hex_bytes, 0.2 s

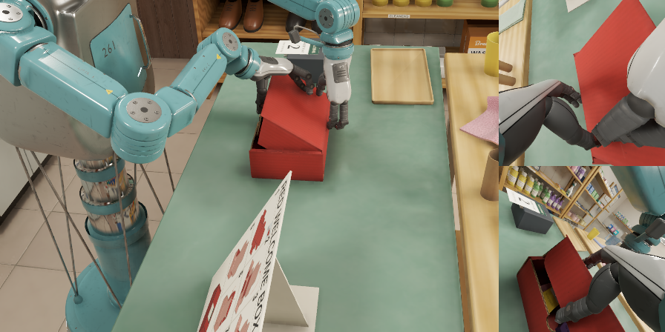R 23 718 1146, 19 98 8, 90 -21 39, 96, tips 19 -11 121, 21 105 125, 4 107 125. L 118 744 1139, -18 88 45, -25 -48 84, 72, tips 15 -3 125, 21 -90 125, 4 -90 125. Base. Camera 1690, -5 62 78, 100 7 0

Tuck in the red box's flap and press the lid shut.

81E8278568DC80A7BA1288008008007FE8107FF8008008007FE808803800800800402800800800800800800800800800800800800
